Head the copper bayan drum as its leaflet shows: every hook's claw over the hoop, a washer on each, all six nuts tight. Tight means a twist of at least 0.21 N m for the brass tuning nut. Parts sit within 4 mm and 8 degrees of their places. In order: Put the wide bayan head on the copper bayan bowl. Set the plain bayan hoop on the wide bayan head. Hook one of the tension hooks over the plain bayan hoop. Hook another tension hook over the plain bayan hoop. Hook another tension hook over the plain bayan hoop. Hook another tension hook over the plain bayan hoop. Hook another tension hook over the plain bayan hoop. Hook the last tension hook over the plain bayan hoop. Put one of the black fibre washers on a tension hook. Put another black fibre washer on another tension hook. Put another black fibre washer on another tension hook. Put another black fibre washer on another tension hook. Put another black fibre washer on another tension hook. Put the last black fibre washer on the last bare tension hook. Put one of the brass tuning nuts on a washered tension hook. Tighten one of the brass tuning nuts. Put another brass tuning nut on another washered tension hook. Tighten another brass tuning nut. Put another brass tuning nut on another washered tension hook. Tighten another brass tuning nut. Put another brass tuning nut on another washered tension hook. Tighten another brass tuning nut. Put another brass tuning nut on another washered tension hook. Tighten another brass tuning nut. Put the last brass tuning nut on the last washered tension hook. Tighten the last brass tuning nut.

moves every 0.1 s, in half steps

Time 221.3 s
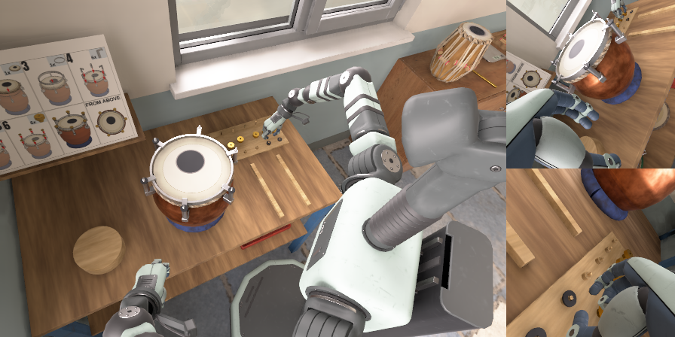C556 R551743447500600500416500446013t514521590i514558591m505536562r492534555e596642424 L474671282502600500509500400043t513488605i520433605m505433605r492466555e506625198

R499498498
hold
hold
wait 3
R499496496
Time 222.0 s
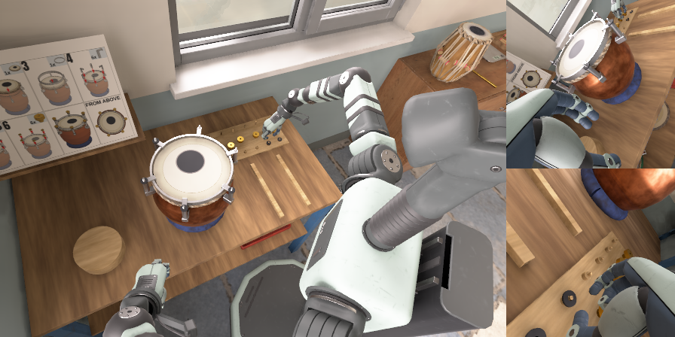C556 R551743447500600500416500446013t514521590i514558591m505536562r492534555e596642424 L474671282502600500509500400043t513488605i520433605m505433605r492466555e506625198

hold
R499498498
hold
hold
R500506492
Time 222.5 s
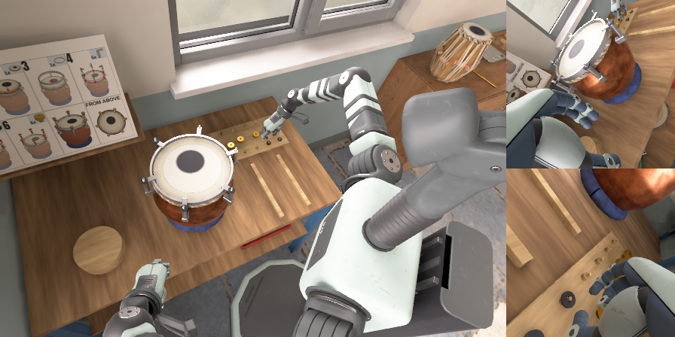C556 R550743447500600500416500446013t514521590i514558591m505536562r492534555e596642424 L474671282502600500509500400043t513488605i520433605m505433605r492466555e506625198

R498516486
R496522486500502500500
R497526490
R500522494
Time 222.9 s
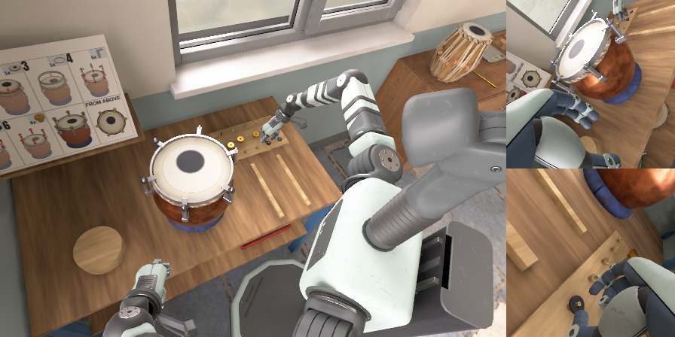C556 R550747445500600500415500447013t514521590i514558591m505536562r492534555e595645424 L474671282502600500509500400043t513488605i520433605m505433605r492466555e506625198

R501514498
R501506498
hold
hold
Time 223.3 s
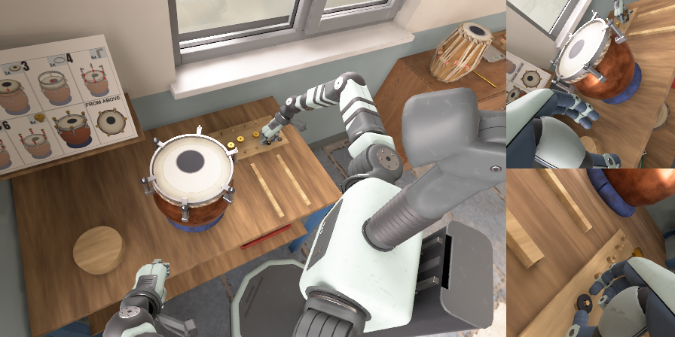C556 R550750444500600500415500447013t514521590i514558591m505536562r492534555e594647424 L474671282502600500509500400043t513488605i520433605m505433605r492466555e506625198

Rt500502500i500499500
Rt500505500i500495500
hold
Ri500495500
Ri500495500
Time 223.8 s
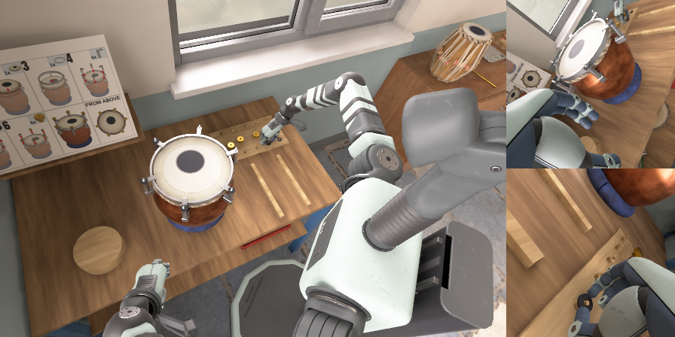C556 R550749444500600500415500447007t514525591i515554592m505536562r492534555e594647424 L474671282502600500509500400043t513488605i520433605m505433605r492466555e506625198

Rt500497500i500499500
Rt500500499i500498499m500500499r500500499
R502500499t501502498i501498498m500500497r500500497
Rt501504498i501496498
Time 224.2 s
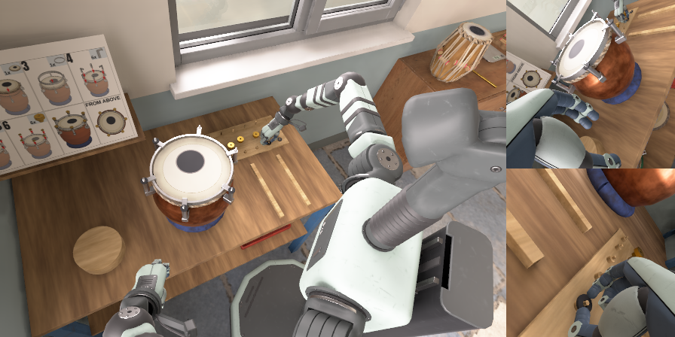C556 R550750444500600500415500447007t514525590i515552591m505536560r492534554e594647424 L474671282502600500509500400043t513488605i520433605m505433605r492466555e506625198

Rt501503499m500500497
Rm500500497r500500498
Rr500500498
Rm500500497r500500498
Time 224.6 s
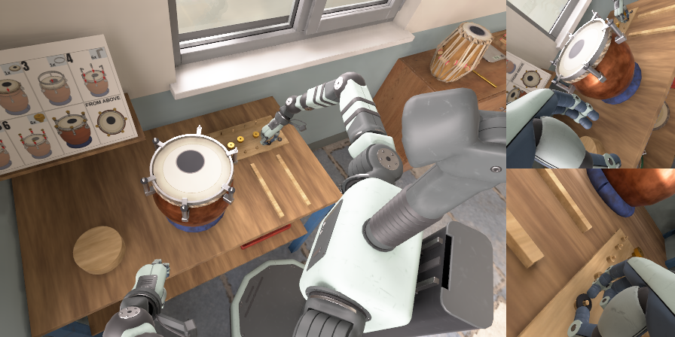C556 R550749444500600500415500447007t515525590i515552591m505537557r492534551e594647424 L474671281502600500509500400043t513488605i520433605m505433605r492466555e506625198

R501496498r500500498
R501484498
R499470498t499503499i500496499m500501499r500501499e515478500
R497456495500498500500
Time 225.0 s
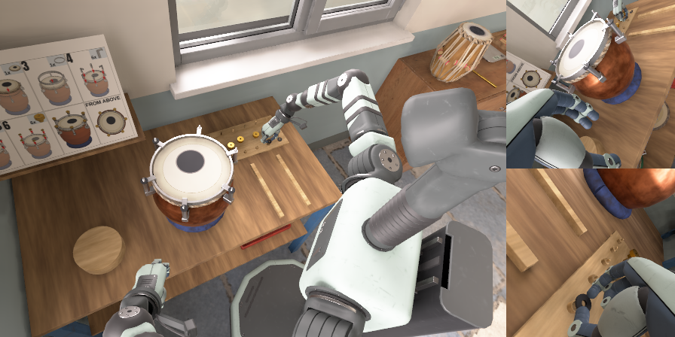C556 R549745444500600500415500447007t515525590i515552591m505537555r492534549e596644424 L474671282502600500509500400043t513488605i520433605m505433605r492466555e506625198

R495446487500494500500
R488442478500492500500t500504499r500501499
R482442470500488500500
R472434458500482500500
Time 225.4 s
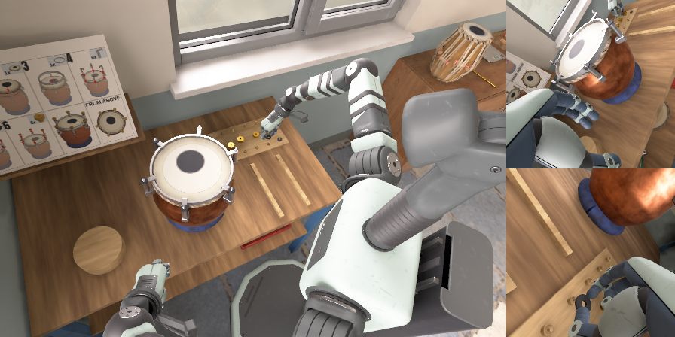C556 R546733439500600500420500441007t514525591i515551592m505537555r492535548e597633423 L474671282502600500509500400043t513488605i520433605m505433605r492466555e506625198

R466424447500480500500
R461412438500476500500
R458404432500474500500
R455402431499474498500
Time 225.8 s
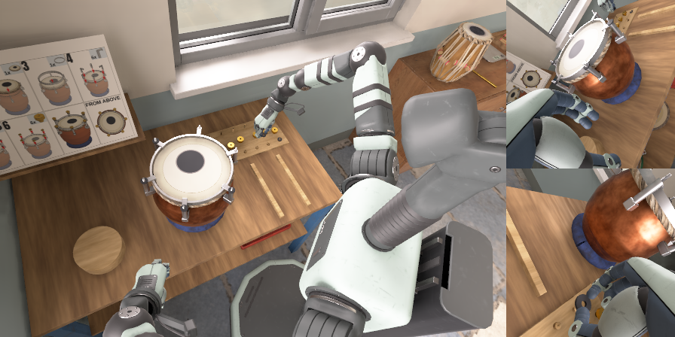C556 R537714426500600500431500427007t514525591i515551592m505537555r492535548e593617418 L474671282502600500509500400043t513488605i520433605m505433605r492466555e506625198

R455402431499472498500t500503498
R455402431498472501500t500502499i501498499r500500501
R457402431498474501500m500500501
R457404431500474500500m500499502r500500502e485454467
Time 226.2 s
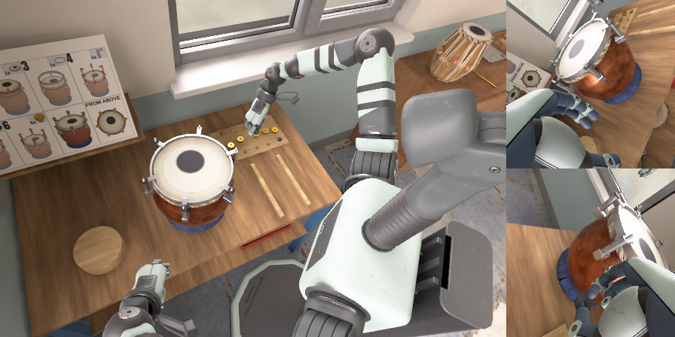C556 R527693411500600500448500415007t514525591i515551592m505537555r492535549e589603409 L474671281502600500509500400043t513488605i520433605m505433605r492466555e506625198

R455406431500472500500i500498499e484462469
R456412433500472500500
R456424435500474500500
R457444437498476501500
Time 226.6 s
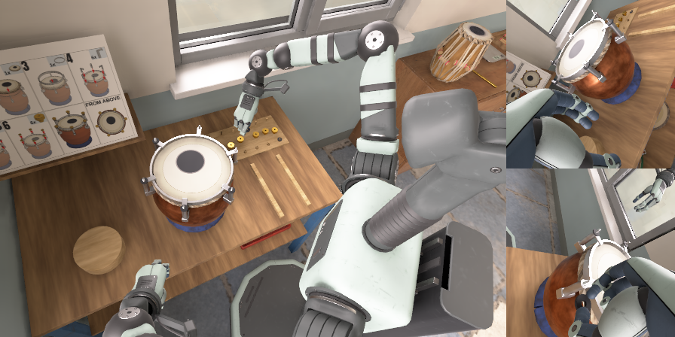C556 R516675397500600500466500406007t514525591i515551591m505536556r492535550e585595402 L474671281502600500509500400043t513488605i520433605m505433605r492466555e506625198

R459468438498478501500
R468500448498484501500
R476522463500488500500
R486530477
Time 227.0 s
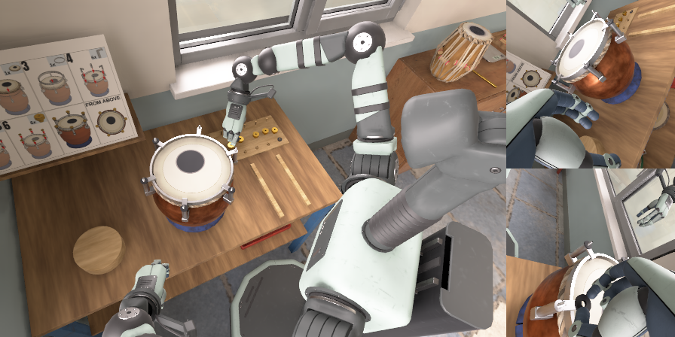C556 R509676386500600500477500403007t514525591i515551591m505536556r492535550e577595400 L474671281502600500509500400043t513488605i520433605m505433605r492466555e506625198

R495526489
R501516496498498501500
hold
R502500501501500502500
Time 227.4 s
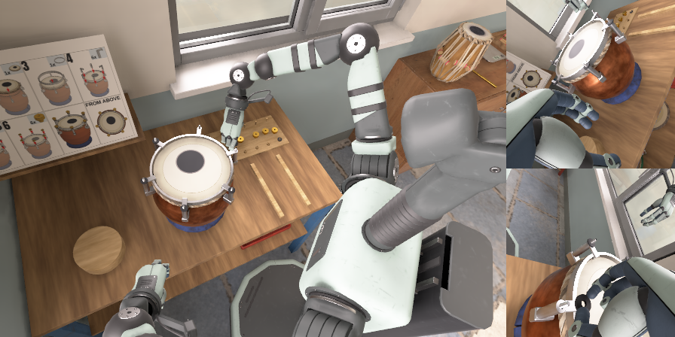C556 R509679386500600499478499402007t514525591i515551591m505536556r492535550e574596400 L474671281502600500509500400043t513488605i520433605m505433605r492466555e506625198

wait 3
R502498499
hold
R504498501
hold
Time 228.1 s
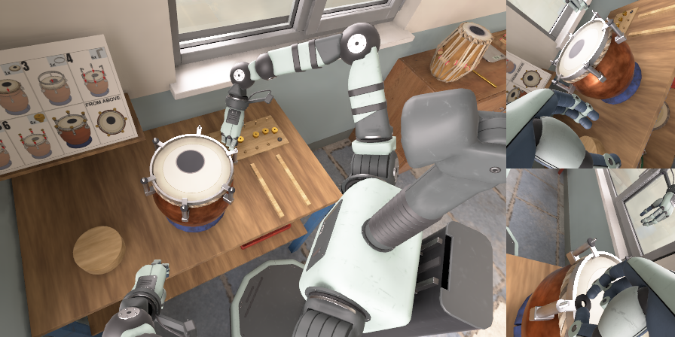C556 R509679386500600500478500403007t514525591i515551591m505536556r492535550e574596400 L474671281502600500509500400043t513488605i520433605m505433605r492466555e506625198

hold
R502500499
hold
R504500501
R509500502
R513502503
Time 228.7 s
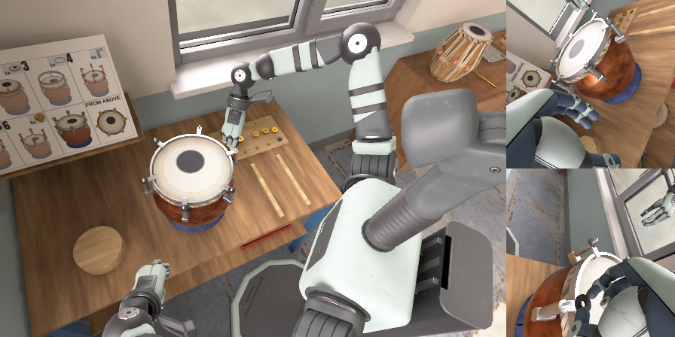C556 R510679386500600500478500403007t514525591i515551591m505536556r492535550e575596400 L474671281502600500509500400043t513488605i520433605m505433605r492466555e506625198

R513504503
R511506503
R511506503
R509506502
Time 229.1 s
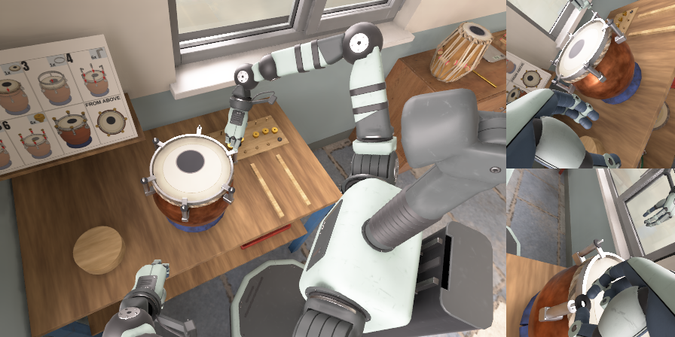C556 R512680387500600500478500403007t514525591i515551591m505536556r492535550e576596400 L474671281502600500509500400043t513488605i520433605m505433605r492466555e506625198

R504506499
R499506498
R497506497
R497504497
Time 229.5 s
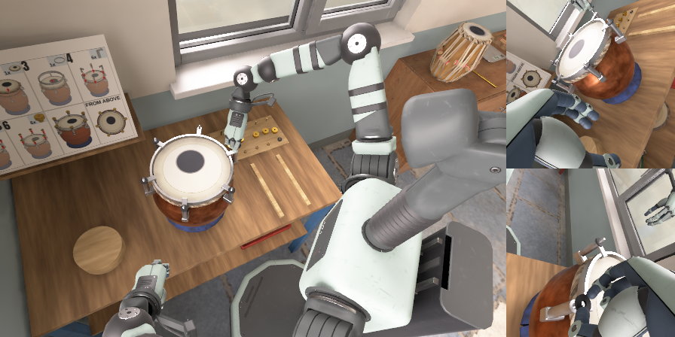C556 R511682386500600500478500403007t514525591i515551591m505536556r492535550e575596400 L474671281502600500509500400043t513488605i520433605m505433605r492466555e506625198

R499504496
hold
R501502498
R499502498
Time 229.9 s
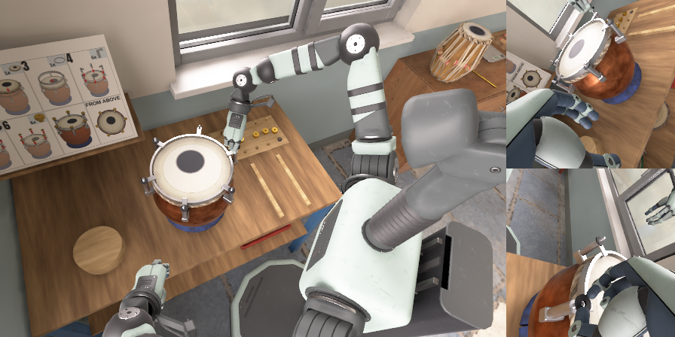C556 R511683386500600500478500403007t514525591i515551591m505536556r492535550e574597400 L474671281502600500509500400043t513488605i520433605m505433605r492466555e506625198

R502504499
R502506499
R502508499
R502498499
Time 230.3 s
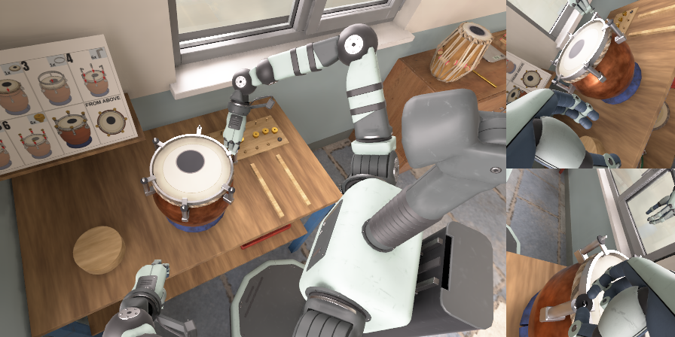C556 R511684386500600500478500403006t514525590i515551591m505536556r492535550e573597400 L474671281502600500509500400043t513488605i520433605m505433605r492466555e506625198

hold
hold
hold
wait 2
R504498501
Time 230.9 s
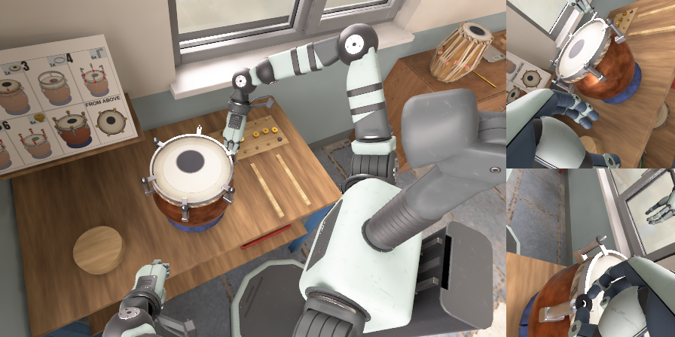C556 R511683386500600500478500403006t514525591i515551591m505536556r492535550e574597400 L474671281502600500509500400043t513488605i520433605m505433605r492466555e506625198

R504496501
R502494499501500498500
R502494499510500489500t500503499i500498500
R501496498514500484500
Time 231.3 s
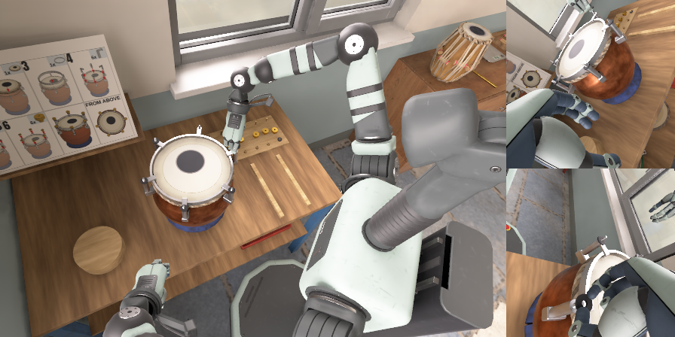C556 R511682386505600504478505403006t514525591i515551591m505536556r492535550e573596399 L474671281502600500509500400043t513488605i520433605m505433605r492466555e506625198

R501500498512500489500
R502504499t500504498i500497499
R504506501
R504506501
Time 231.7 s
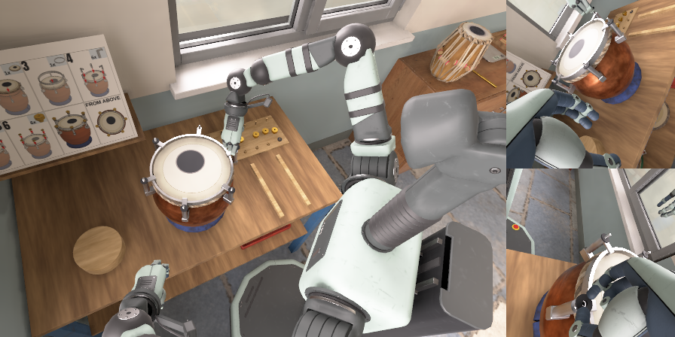C556 R511683386508599508478509403006t514525590i515551592m505536556r492535550e570594396 L474671281502600500509500400043t513488605i520433605m505433605r492466555e506625198

R502504501r500500499
R502504499i501496499m500501499
R502508499
R502512499t501504498
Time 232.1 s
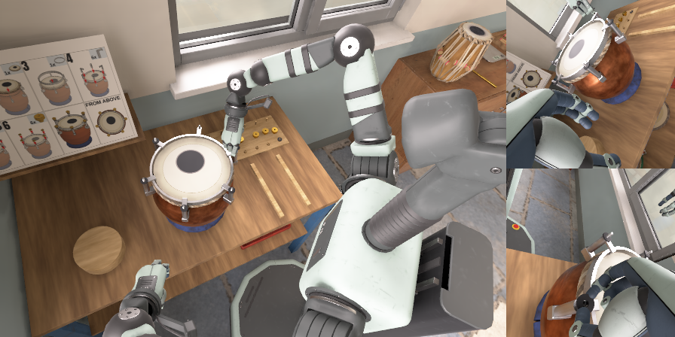C556 R511685386508599508478509403006t514526590i515550591m505537556r492535550e569595396 L474671281502600500509500400043t513488605i520433605m505433605r492466555e506625198

R502512501t501505498
R502510501i500497498m500500499r500500499
Rt500503500i500498499
Ri500498499m500500499
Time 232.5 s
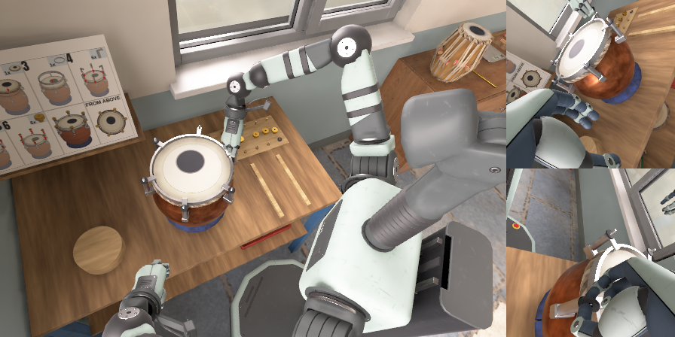C556 R511686386508599508478509403001t514529589i516547590m505537555r492535549e568596396 L474671281502600500509500400043t513488605i520433605m505433605r492466555e506625198

Rt500502500i500498500
Rt500503499i500497500
Rt501503499
Rt501504499
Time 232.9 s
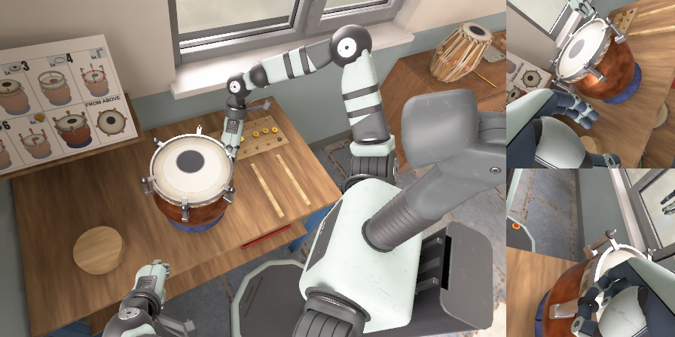C556 R511686386508599508478509403001t514529590i516547591m505537554r492535549e568596396 L474671281502600500509500400043t513488605i520433605m505433605r492466555e506625198

Ri501497499
hold
hold
Rt500504498
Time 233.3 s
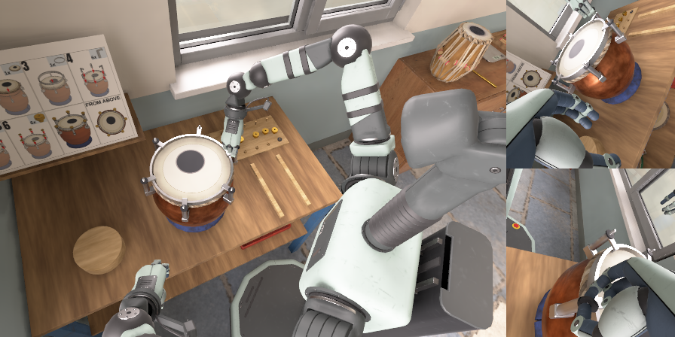C556 R511686386508599508478509403000t515529590i516547591m505537554r492535549e568596396 L474671281502600500509500400043t513488605i520433605m505433605r492466555e506625198

hold
hold
hold
R502498499
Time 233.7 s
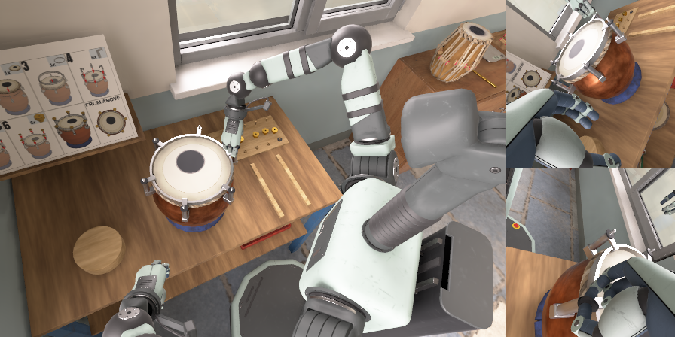C556 R511686386508599508478509403000t515529590i516547591m505537554r492535549e568596396 L474671281502600500509500400043t513488605i520433605m505433605r492466555e506625198

R502496499
R502494501i500496498
hold
R502496499
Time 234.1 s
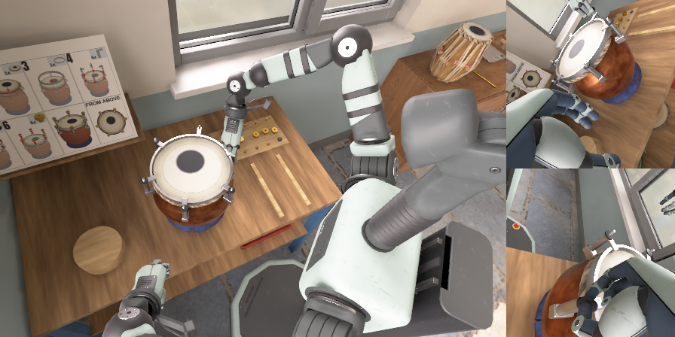C556 R511686386508599508478509403000t514530590i515547592m505537554r492535549e569595396 L474671281502600500509500400043t513488605i520433605m505433605r492466555e506625198

hold
R504496499
hold
R502496501
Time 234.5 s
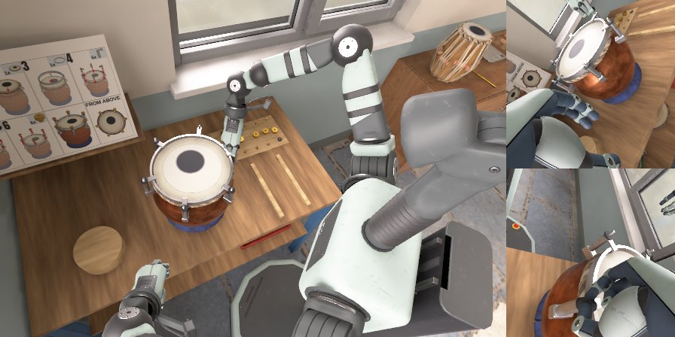C556 R511685386508599508478509403000t514530590i515547592m505537554r492535549e569595396 L474671281502600500509500400043t513488605i520433605m505433605r492466555e506625198

hold
R502496499
hold
R504496501
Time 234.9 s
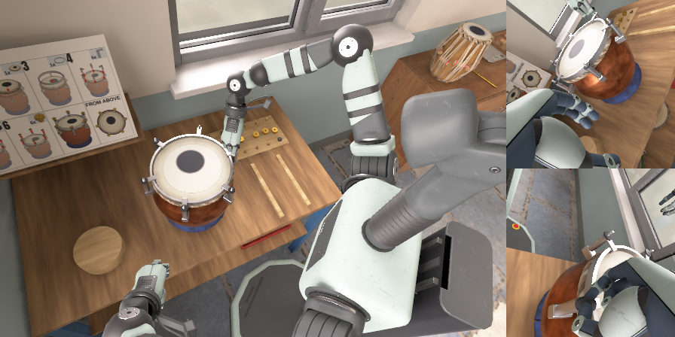C556 R511685386508599508478509403000t514530590i515547592m505537554r492535549e569595396 L474671281502600500509500400043t513488605i520433605m505433605r492466555e506625198

R504494501
Ri501495498
hold
R502498501
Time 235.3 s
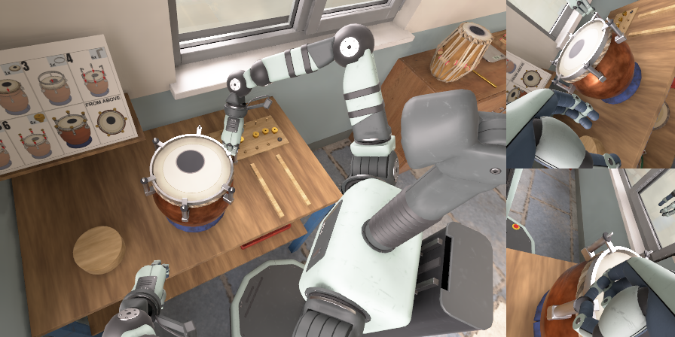C556 R511684386508599508478509403000t515532589i516546592m505537554r492535549e569595396 L474671281502600501509500400043t513488605i520433605m505433605r492466555e506625198

hold
hold
R502498501
R503496503
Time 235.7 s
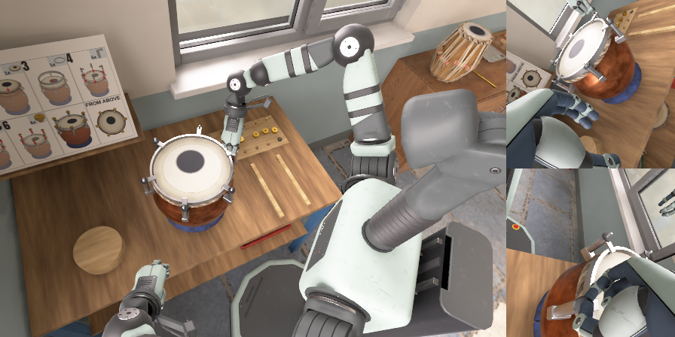C556 R511684386508599508478509403000t515532589i516546592m505537554r492535549e569595396 L474671281502600500509500400043t513488605i520433605m505433605r492466555e506625198

hold
R502496501
hold
Rt501502500i501495497
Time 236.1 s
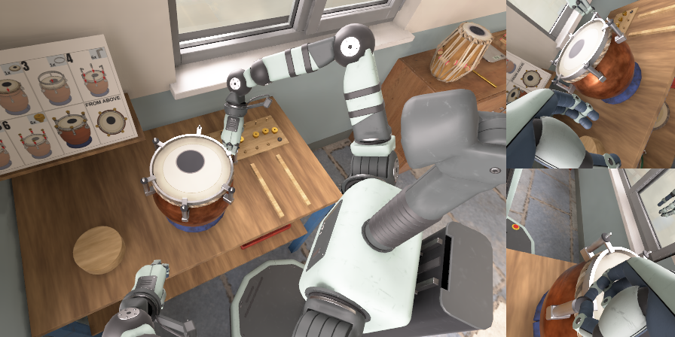C556 R511684386508599508478509403000t515532589i516545591m505537554r492535549e569594396 L474671281502600500509500400043t513488605i520433605m505433605r492466555e506625198

R502496501
Ri500498499
R504494499t500503499i500498499
R504494499
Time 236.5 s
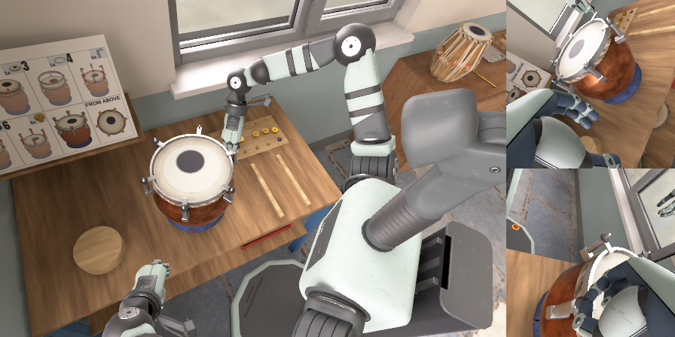C556 R511683386508599508478509403000t515532589i516544591m505537554r492535549e570594396 L474671281502600500509500400043t513488605i520433605m505433605r492466555e506625198

R504492499
R502490499
R502488501
R502488501
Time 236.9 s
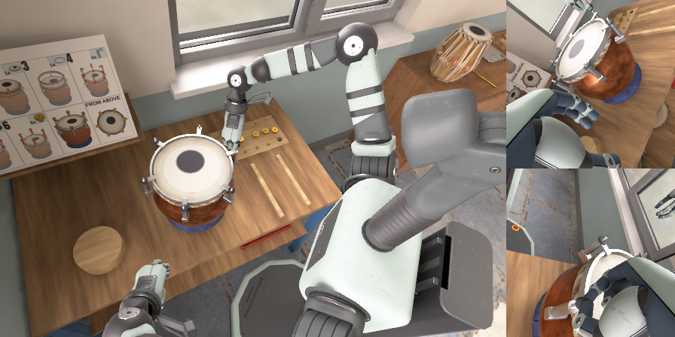C556 R511681386508599508478509403000t515532589i516544591m505537554r492535549e571594395 L474671281502600500509500400043t513488605i520433605m505433605r492466555e506625198

R502490499
hold
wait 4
R504500501
hold
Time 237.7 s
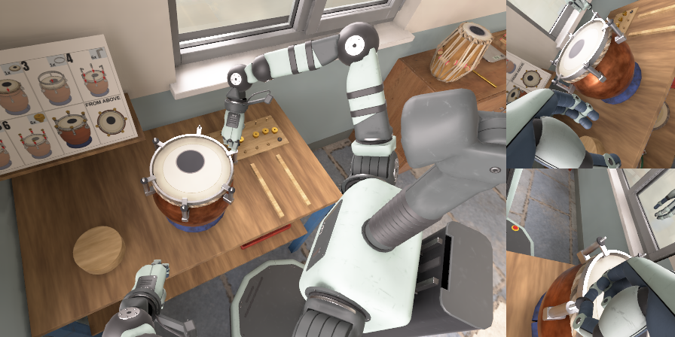C556 R511680386508599508478509403000t515532589i516544591m505537554r492535549e571593395 L474671281502600500509500400043t513488605i520433605m505433605r492466555e506625198

hold
R492500494502504501500
R482500488506506500500
R475500484509508502500
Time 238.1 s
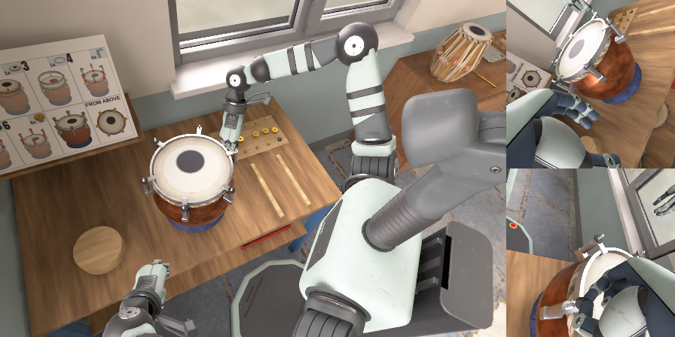C556 R509680385508599510476511404000t515532589i516544591m505537554r492535549e570593394 L474671281502600500509500400043t513488605i520433605m505433605r492466555e506625198

R468500481511510501500t501504498i500498499
R468498479511510501500
R468500479511510501500
R468502479509510502500
